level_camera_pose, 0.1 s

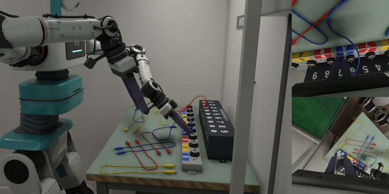R -13 220 825, 39 91 16, -37 0 93, 26. L 197 424 1160, 69 71 -9, 12 0 99, 11. Base. Camera 1251, 0 22 97, 100 -1 0
R497555456539591516463500593026 L549606540569571491512500599011 B500500500

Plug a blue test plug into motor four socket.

L549606540570571491512500599022
